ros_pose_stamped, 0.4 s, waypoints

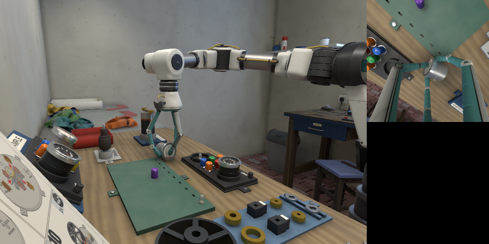R 580 -292 880, 0 0 -100, 40 -92 0, 32, tips 0 -2 196, 29 14 199, -30 15 199. Camera 746 386 1126, -30 -93 -20, -95 30 1
pose: {position: {x: 0.5796, y: -0.2921, z: 0.8798}, orientation: {x: -0.979, y: -0.206, z: 0.000, w: 0.001}}
gripper: {position: 0.0323}
thumb: {thumb_x: 0.0000, thumb_y: -0.0020, thumb_z: 0.1962}
index: {index_x: 0.0288, index_y: 0.0143, index_z: 0.1988}
middle: {middle_x: -0.0298, middle_y: 0.0151, middle_z: 0.1986}

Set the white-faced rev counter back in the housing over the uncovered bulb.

pose: {position: {x: 0.5798, y: -0.2925, z: 0.8961}, orientation: {x: -0.979, y: -0.206, z: 0.000, w: 0.001}}
gripper: {position: 0.0174}
thumb: {thumb_x: 0.0000, thumb_y: 0.0060, thumb_z: 0.1932}
index: {index_x: 0.0028, index_y: 0.0073, index_z: 0.1919}
middle: {middle_x: -0.0038, middle_y: 0.0071, middle_z: 0.1916}
